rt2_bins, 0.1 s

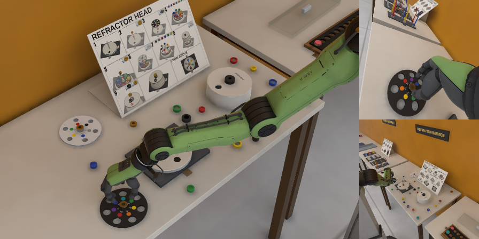R 684 -320 53, 0 0 -100, 93 -38 0, 36, tips 15 21 124, 24 73 125, 6 73 125, -10 40 66. Base. Camera 957 597 1286, -31 -64 -70, -90 43 1

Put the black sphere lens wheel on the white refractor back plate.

0 128 128 122 128 128 129 159 128 128 128 128 128 128 128 128 128 128 128 128 128 128 128
